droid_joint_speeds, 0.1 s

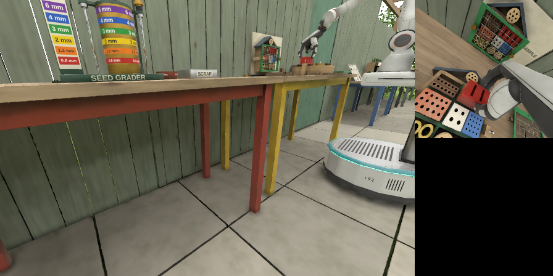R joints -2 -3 117 -13 40 0, 586 37 942, -9 5 -99, 99 -9 -9, 52, tips 22 29 176, 33 102 178, 9 103 178, -15 60 80, -31 60 72. Torso joints 399. Base. Camera -13 1714 807, 70 -63 -33, -68 -74 -2

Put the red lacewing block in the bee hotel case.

[0.03, -0.01, 0.05, 0.03, -0.12, 0.00, 0.73, 0.000, 0.000, 0.000, 0.000, 0.000, 0.000, 0.000, 0.000, 0.000, 0.000, 0.000, 0.000, 0.000, 0.000, 0.000, 0.000, 0.000, 0.000, 0.00]
